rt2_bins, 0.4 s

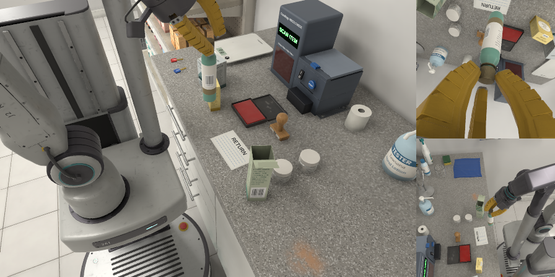R 58 320 327, 0 55 -84, -87 -42 -27, 24. Camera 514 141 582, -64 23 -73, 37 93 -4

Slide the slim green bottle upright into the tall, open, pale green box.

0 196 147 137 128 129 79 204
